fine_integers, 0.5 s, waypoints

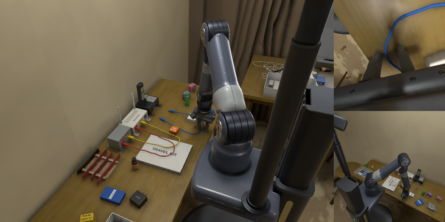R 257 -306 15, 0 -1 -100, 99 -13 0, 33. Base. Camera -10 667 894, 35 -72 -60, -91 -41 -4
25705,-30561,1529,23630,20639,-68,3306,0,0,0

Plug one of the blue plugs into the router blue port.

26787,-30526,5744,22226,22137,-62,3364,-8,3,0
